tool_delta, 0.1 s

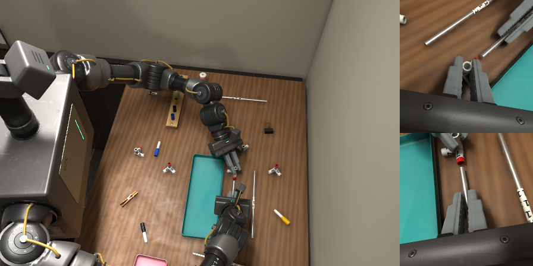R 114 1202 569, 11 65 75, 99 -1 -13, 7. L 126 1191 666, 38 66 -65, -86 -1 -51, 11. Base. Camera 2022, 0 82 57, 100 0 0

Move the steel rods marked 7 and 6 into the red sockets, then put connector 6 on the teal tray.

R503501503500500500494 L500500500500500500489
